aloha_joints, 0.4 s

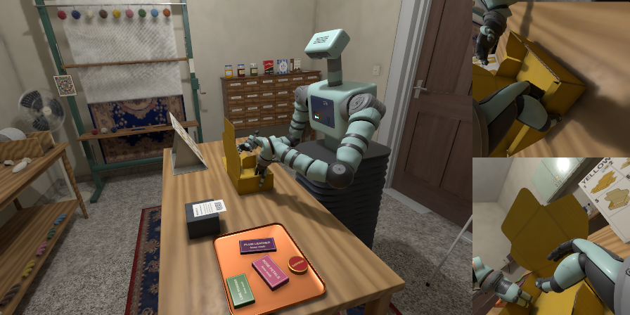R joints 8 16 -3 106 111 -51 23, 466 -106 121, 1 100 -1, 99 -1 12, 45, tips 14 15 105, 18 68 106, 3 77 105. L joints 48 39 -44 108 81 -95 -3, 472 102 34, 26 31 -92, -7 95 30, 6, tips 12 -30 103, 17 -47 103, 4 -49 103. Torso joints 212. Base. Camera 788 1000 576, -22 -90 -39, -96 26 -6
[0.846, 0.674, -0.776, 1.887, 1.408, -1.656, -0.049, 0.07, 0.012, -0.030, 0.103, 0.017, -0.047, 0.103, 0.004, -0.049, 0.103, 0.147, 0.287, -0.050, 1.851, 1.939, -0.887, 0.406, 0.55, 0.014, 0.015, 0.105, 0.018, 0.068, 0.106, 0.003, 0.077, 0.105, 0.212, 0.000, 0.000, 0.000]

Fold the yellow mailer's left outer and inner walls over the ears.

[0.841, 0.668, -0.779, 1.876, 1.398, -1.648, -0.060, 0.00, 0.015, -0.046, 0.096, 0.017, -0.042, 0.101, 0.004, -0.048, 0.103, 0.223, 0.359, -0.066, 1.877, 1.939, -0.968, 0.347, 0.77, 0.013, 0.002, 0.105, 0.018, 0.076, 0.106, 0.003, 0.077, 0.105, 0.212, 0.000, 0.000, 0.000]
